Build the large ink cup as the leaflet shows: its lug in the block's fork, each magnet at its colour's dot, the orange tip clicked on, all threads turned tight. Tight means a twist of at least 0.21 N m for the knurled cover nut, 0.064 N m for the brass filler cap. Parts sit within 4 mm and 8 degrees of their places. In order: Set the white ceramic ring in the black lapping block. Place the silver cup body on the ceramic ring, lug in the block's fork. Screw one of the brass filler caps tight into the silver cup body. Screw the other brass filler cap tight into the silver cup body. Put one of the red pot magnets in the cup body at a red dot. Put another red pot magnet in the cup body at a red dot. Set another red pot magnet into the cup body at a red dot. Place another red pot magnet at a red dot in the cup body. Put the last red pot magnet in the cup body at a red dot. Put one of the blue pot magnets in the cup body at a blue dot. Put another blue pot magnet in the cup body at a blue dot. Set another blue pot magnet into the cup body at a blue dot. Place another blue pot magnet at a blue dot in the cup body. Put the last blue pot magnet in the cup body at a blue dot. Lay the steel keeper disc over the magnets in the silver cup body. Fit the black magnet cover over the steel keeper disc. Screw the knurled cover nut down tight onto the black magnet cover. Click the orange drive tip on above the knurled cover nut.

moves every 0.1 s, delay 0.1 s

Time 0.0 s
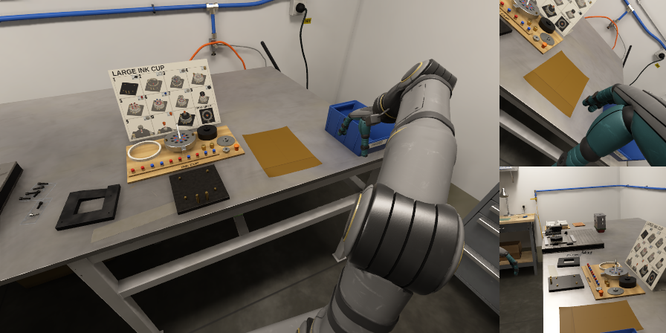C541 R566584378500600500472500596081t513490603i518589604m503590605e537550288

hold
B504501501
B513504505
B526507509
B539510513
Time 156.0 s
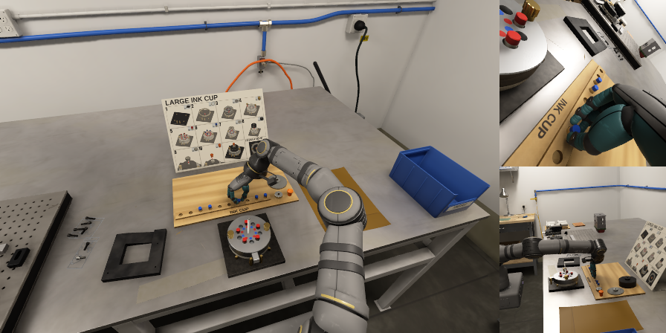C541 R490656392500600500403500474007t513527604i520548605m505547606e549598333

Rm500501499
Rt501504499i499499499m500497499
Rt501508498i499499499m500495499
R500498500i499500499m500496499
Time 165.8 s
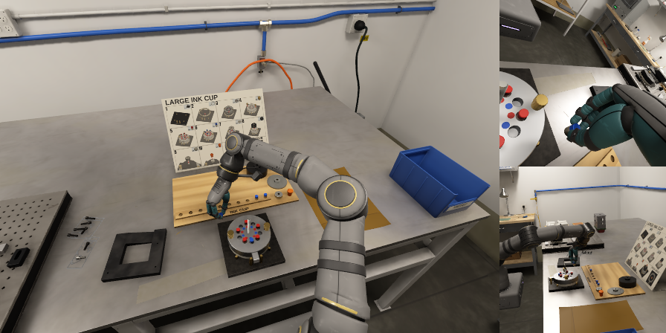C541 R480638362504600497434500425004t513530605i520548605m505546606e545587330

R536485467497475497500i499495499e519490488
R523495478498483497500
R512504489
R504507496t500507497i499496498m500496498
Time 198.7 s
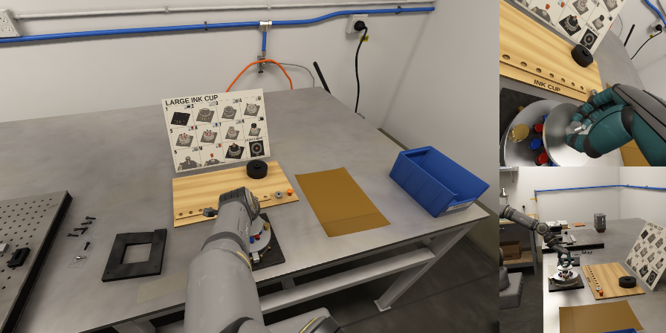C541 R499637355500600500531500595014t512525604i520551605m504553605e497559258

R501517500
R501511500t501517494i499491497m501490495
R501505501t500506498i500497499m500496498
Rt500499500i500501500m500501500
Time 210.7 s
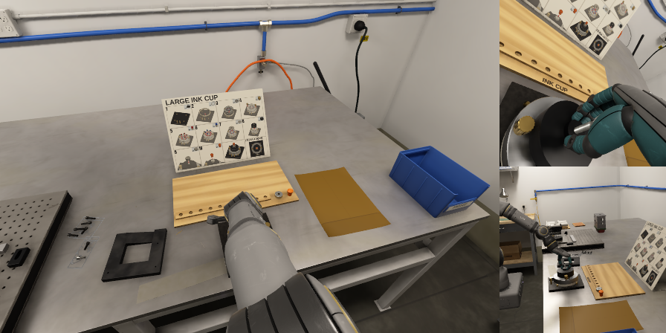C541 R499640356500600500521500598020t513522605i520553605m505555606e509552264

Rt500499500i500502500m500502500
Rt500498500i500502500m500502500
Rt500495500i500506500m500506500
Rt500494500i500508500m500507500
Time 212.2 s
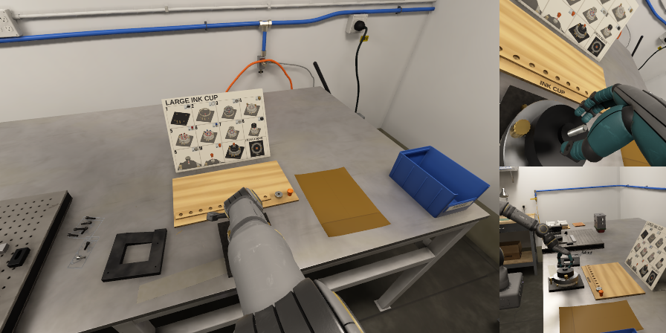C541 R499635356500600500520500598038t512514605i520564606m505565606e511552262

R523486538499467500500
R528505545499462500500
R529518545500463500500
R529525544501463499500
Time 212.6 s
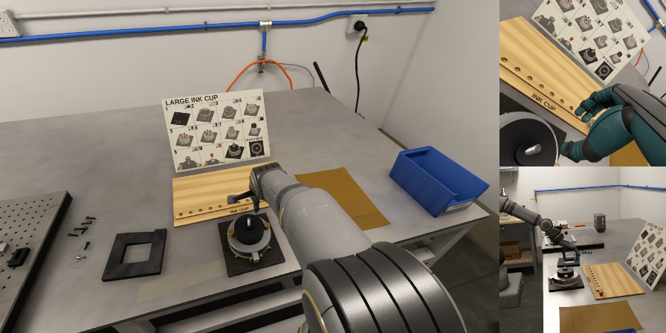C541 R505628367499600499487501599038t512514605i520564606m505565606e525548272

R530528547502460499500
R531529552502456500500
R532530555502454501500
R532530554501454501500
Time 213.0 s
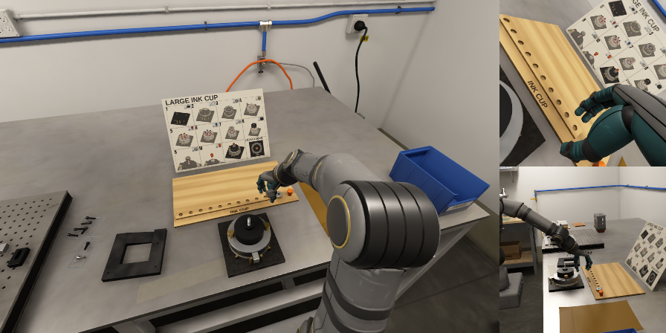C541 R515638383501600499442502582038t512514605i520564606m505565606e536553296

R530528549501458501500
R526526539501465501500
R517523525501478500500
R509519512501489500500
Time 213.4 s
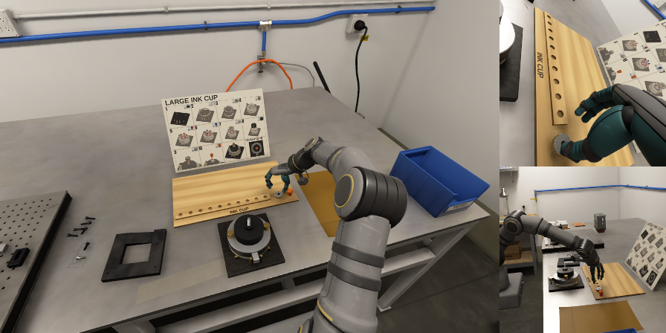C541 R525648400500600499409500542038t512514605i520564606m505565606e548572319

R503511504
hold
hold
hold
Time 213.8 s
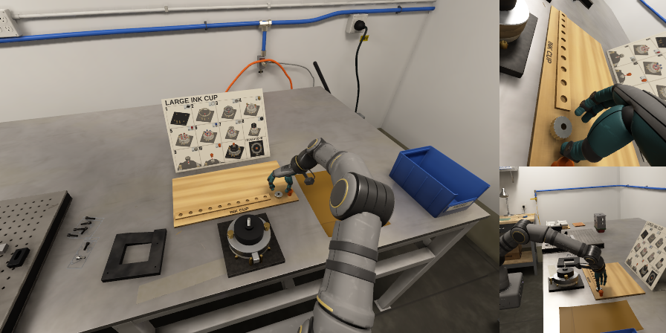C541 R527653403500600500406500533038t512514605i520564606m505565606e550579324

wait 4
R499501497
R498504495
R498508492
R498511492t500504500i500497500m500496500
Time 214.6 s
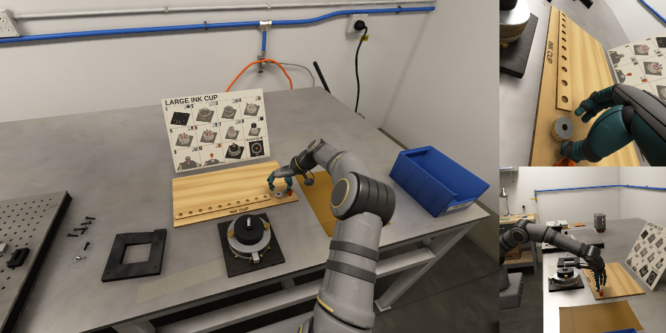C541 R527653402500600500406500533038t512514605i520564606m505565606e550579324

R498511494t500509500i500491500m500490500
R499509497t500503499i499498499m500498499
R499506499t501511498i499494499m500495498
R500503500t500504500i500495500m500498499
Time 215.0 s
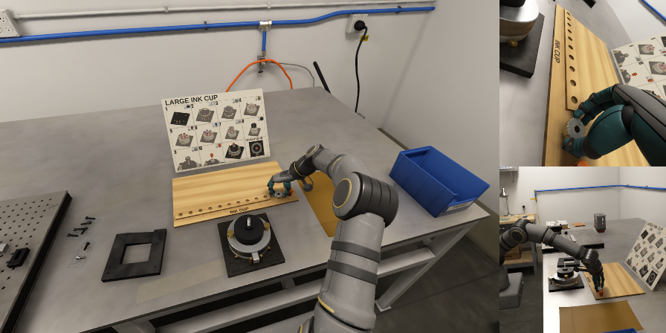C541 R526657400500600500406500533028t513519605i520559606m505559606e551578323

Rt500498500i500496500m500500501
Rt500505499i500499500m500497500
Rt501515495i499495498m500493497
Rt502524492i499491497m499489496
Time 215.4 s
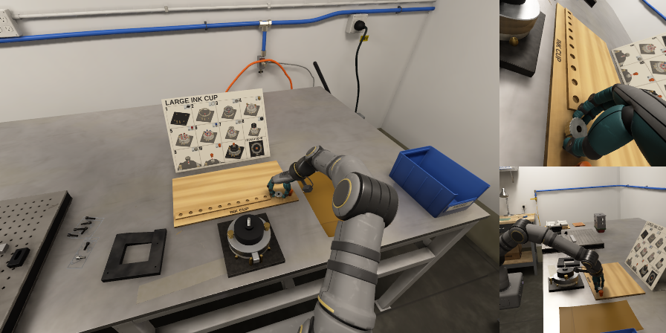C541 R526658400500600500406500533026t513520605i520557605m505559606e551579323

hold
Rt502522493i498489497m499488496
Rm500488496
R500499500
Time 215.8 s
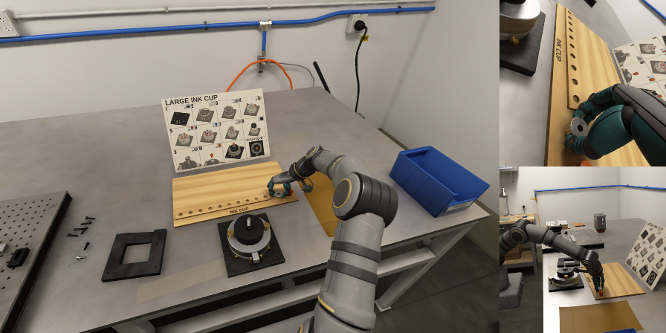C541 R526658400500600500406500533022t513523604i520557605m505558605e551579323

R500494500
R499488498500498500500
R493480489500490500500
R487475478500479500500
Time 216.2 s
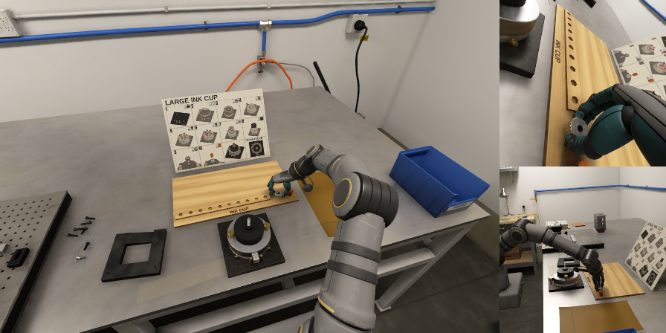C541 R526656400500600500405500533022t513523604i520557605m505558605e550578323

R479471466500469500500
R475468458500461500500
R472466454500457500500
R471465452500455500500
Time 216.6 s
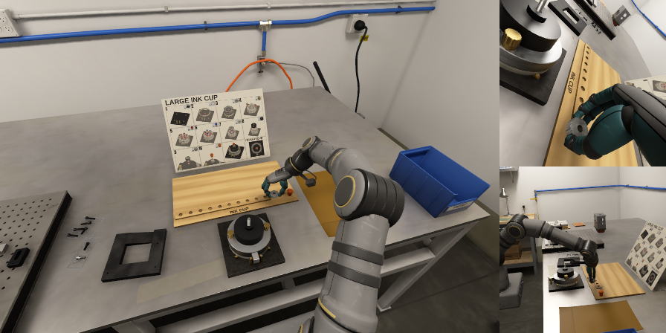C541 R520647390500600500400500501022t513523604i520557605m505558605e549573319

R471465452499455500500
R471465451499455500500
R471465452499455500500
R471467453499456500500
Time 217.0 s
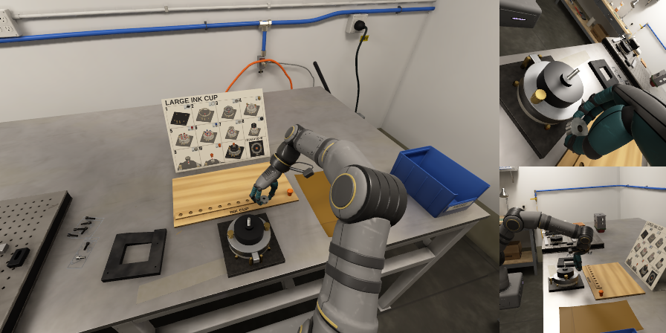C541 R510635373500600501414500450022t513523604i520557605m505558605e544566315

R474476457499460500500
R479487464499467500500
R487500477499478500500
R493508488
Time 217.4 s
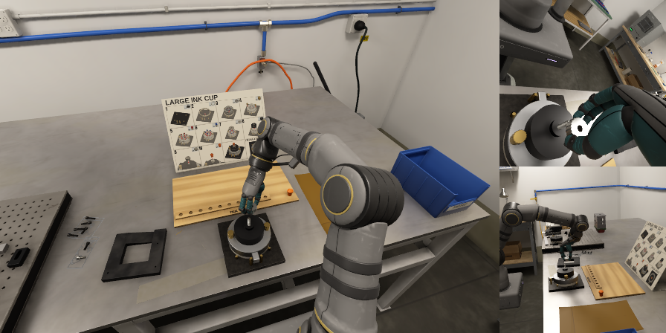C541 R501626358500600501447501415022t513523604i520557605m505558605e539561311

R498509496
hold
hold
hold
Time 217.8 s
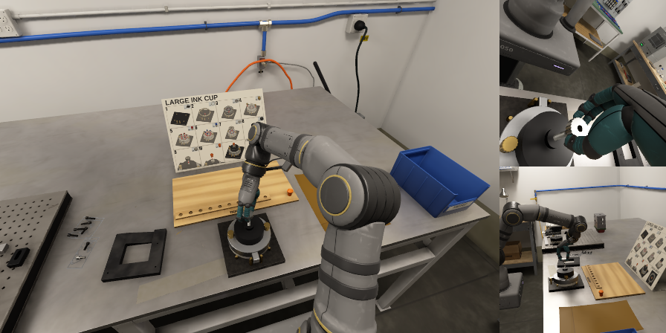C541 R499628355500600500455500410022t513523604i520557605m505558605e538561311

R501502501
R502504501
R502505501
R501506501
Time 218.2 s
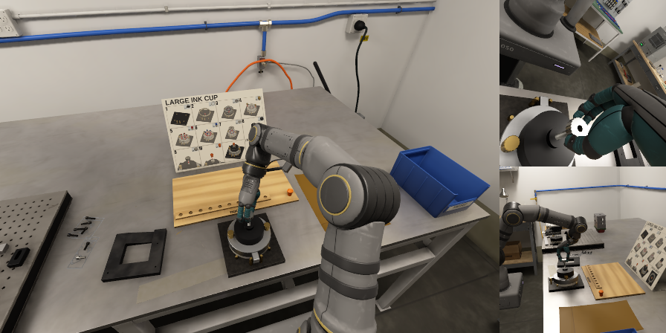C541 R499629355500600500455500411022t513523604i520557605m505558605e538562311

R501506500
R500506500
hold
hold
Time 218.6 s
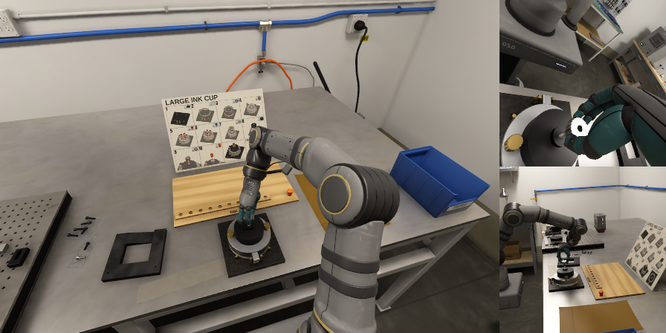C541 R499632355500600500455500411022t513523604i520557605m505558605e539562312

hold
R500503500
R500507500t501521493i499490497m500490496
R500510500
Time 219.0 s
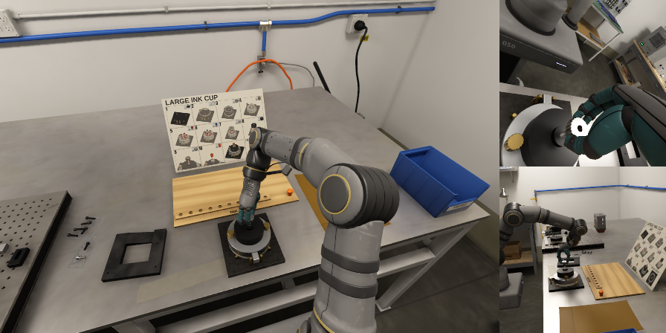C541 R499632355500600500455500411022t513523604i520557605m505558605e539562312

R500510501t501520494m500490497
R500508501t501519494i499491498
R501506500
R501504500
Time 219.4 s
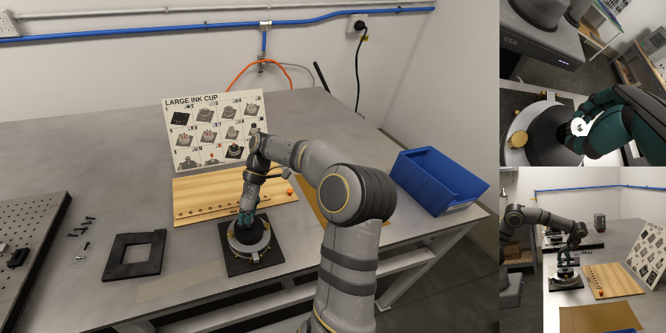C541 R499636355500600500455500410022t513523604i520557605m506558605e539563313

R500502500500503500500
R500501500500522500500
R500501500500543500500
R500501500500559500500
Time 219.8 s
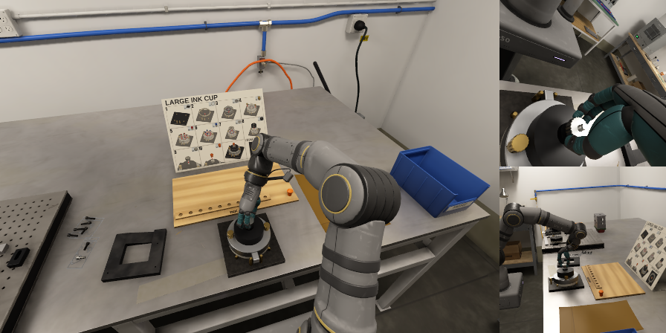C541 R499636355500600500449500414022t512522604i520556605m506558605e539563312

R500501500500565500500
R500501500500567500500
R500501500500568500500
R500501501500568500500
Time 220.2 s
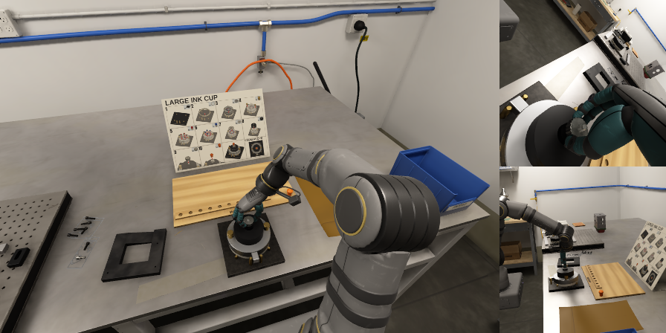C541 R499636355500600500402500480022t512522604i520556605m506558605e539554298

R500501501500567500500
R500501501500567500500t503519494m499491497
R500501501500566500500
R501501501500565500500
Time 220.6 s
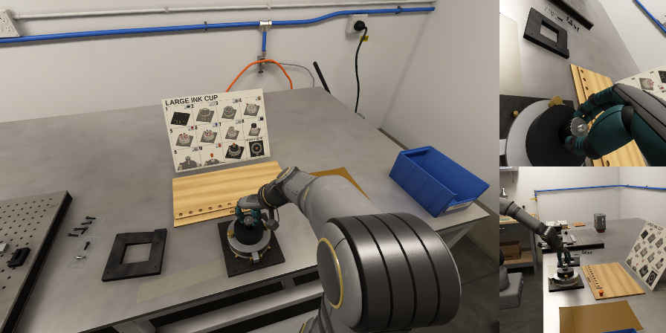C541 R499636355500600500418500558022t512522604i520556605m505558605e528548278

R500500501500564500500e450512456
R500499501501564501500
R500500501501563500500e400551460
R500501501500564500500
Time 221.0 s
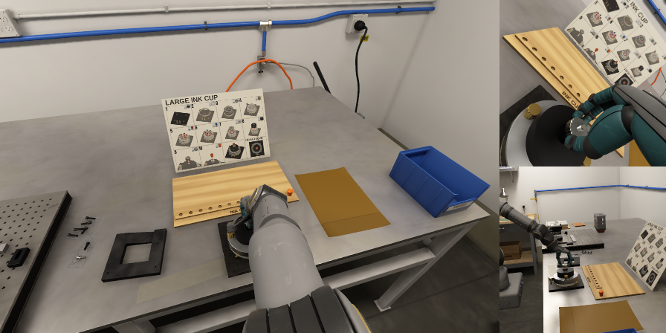C541 R499636355499600500483500598022t512523604i520556605m505559606e511552261

R501502502499566500500
R502502501499567500500
R502503501499567499500e451566521
R502502501499567499500e472538534
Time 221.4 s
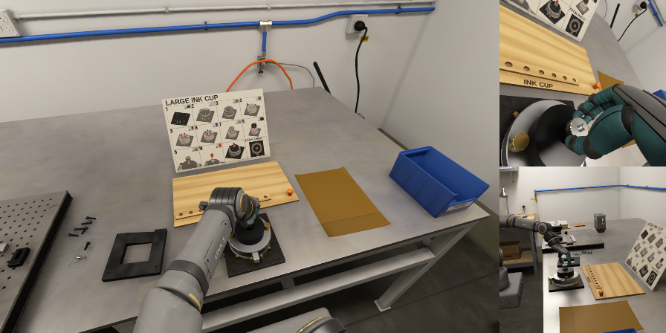C541 R499636355499600500549501587022t512523604i520557605m505559606e477579254

R502502501500567499500e485517545
R502501501500567500500e493505552
R502501500500567500500e499501557
R502501500500567500500e505497560
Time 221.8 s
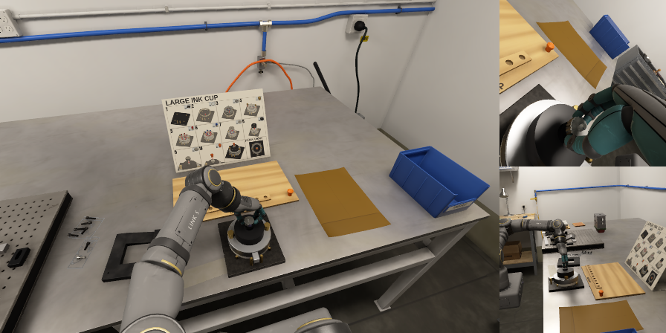C541 R499636356500600500599500514022t513523604i520556605m505558605e470589268

R502501500500566500500e513492560
R502501500500566501500e520486557
R501501500500565501500t502516495i498492498m500493498e526483553
R501500500499548501500t501507498i499497499m500497499
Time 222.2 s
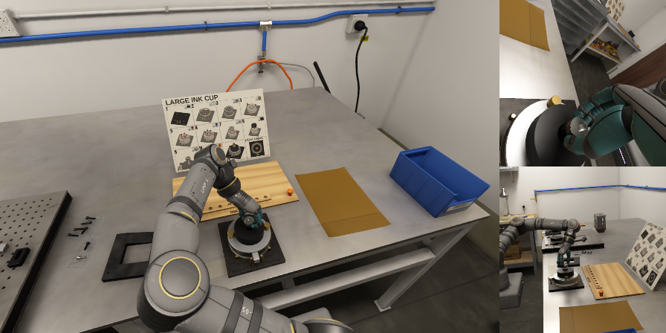C541 R499636355501600501579500438022t513522604i520556605m505557605e473587289

R501500500499527501500t500501500i500501500m500501500
Rt500499500i501502500m500502500
Rt500499500i500502500m500502500
Rt500499500i500503500m500503500
